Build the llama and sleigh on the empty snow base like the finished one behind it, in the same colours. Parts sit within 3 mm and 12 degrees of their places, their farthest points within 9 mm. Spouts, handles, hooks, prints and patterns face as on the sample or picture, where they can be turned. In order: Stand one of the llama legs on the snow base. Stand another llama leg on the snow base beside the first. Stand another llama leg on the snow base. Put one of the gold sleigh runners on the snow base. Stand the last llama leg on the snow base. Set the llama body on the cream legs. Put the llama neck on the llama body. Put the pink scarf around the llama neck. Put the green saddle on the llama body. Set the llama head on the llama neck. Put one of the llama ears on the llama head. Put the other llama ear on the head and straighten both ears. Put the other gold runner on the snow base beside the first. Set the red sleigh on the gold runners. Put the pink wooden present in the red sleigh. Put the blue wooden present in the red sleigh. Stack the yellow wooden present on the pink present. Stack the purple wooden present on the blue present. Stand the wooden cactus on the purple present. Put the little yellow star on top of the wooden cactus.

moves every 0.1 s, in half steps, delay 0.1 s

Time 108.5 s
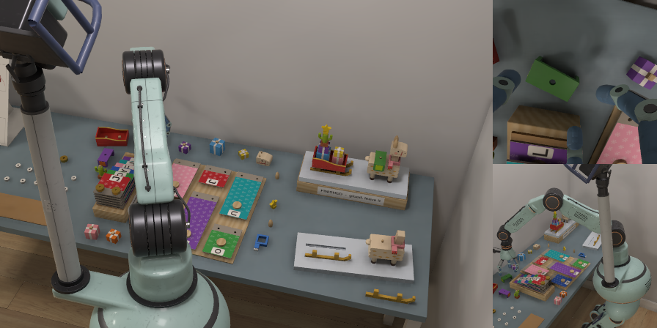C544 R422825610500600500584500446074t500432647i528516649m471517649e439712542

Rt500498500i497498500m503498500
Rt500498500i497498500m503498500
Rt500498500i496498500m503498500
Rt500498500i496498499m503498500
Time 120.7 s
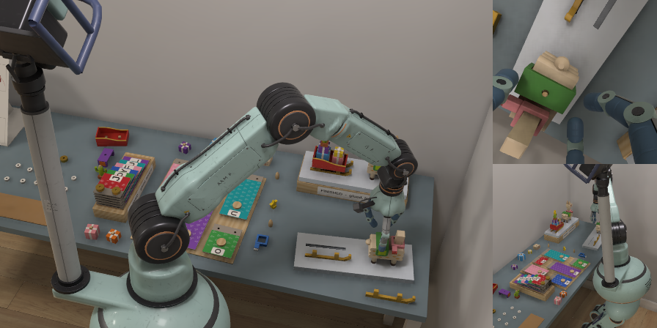C544 R588812511500600502510498599055t500430646i516509647m484510647e518701491

R426476587500464500500
R422484592500462500500
R419484596500462500500
R420486594500462502500
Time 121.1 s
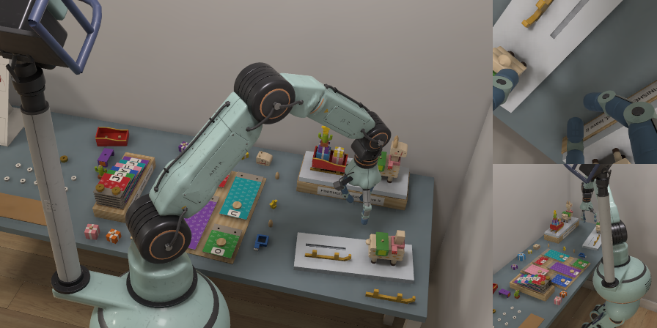C544 R570805531500600501481499598055t500430646i516509647m484510647e504692500

R422488592500462502500
R419490596502462500500
R419490596502462500500
R419498596500462500500
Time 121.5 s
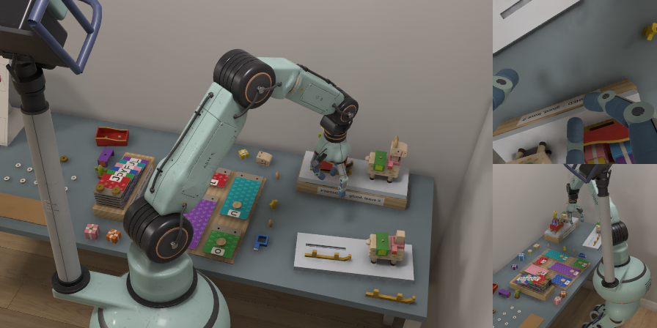C544 R552802552500600501453499589055t500430646i516509647m484510647e494690508

R421506596500462500500
R425524591501462502500
R423540590501462502500
R426548587500466500500
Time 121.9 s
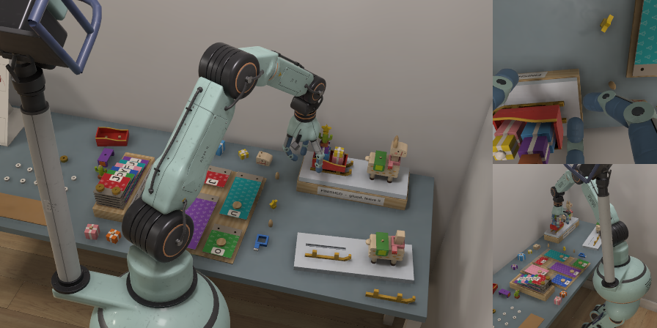C544 R534806572500600500430499571055t500430646i516509647m484510647e488694518

R425550589500466500500
R425550589502464500500
R428552585502464500500
R434552579500468500500
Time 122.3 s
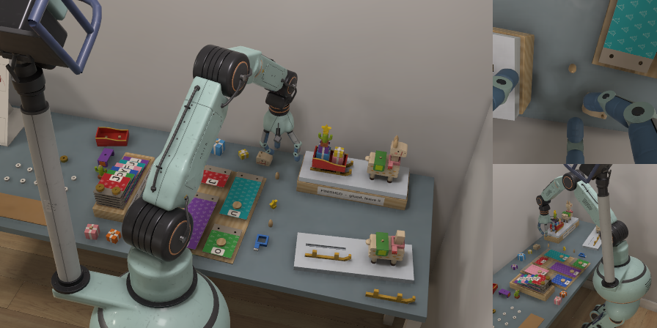C544 R517816591500600500413500550055t500430646i516509647m484510647e483704530

R442550568500472500500
R463546544502482500500
R483538521
R497522505502498500500
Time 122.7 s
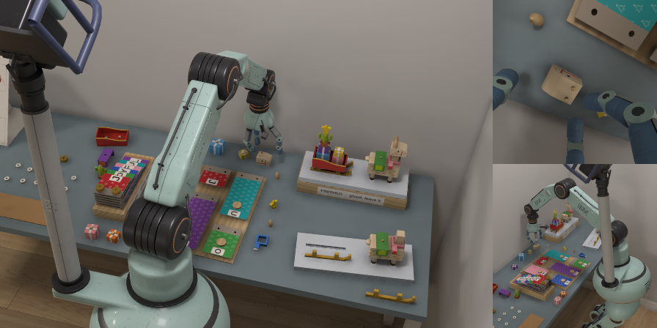C544 R506827603500600500406500534055t500430646i516509647m484510647e480714538

R500508500
hold
hold
Rt500511500i499499500m501499500
hold
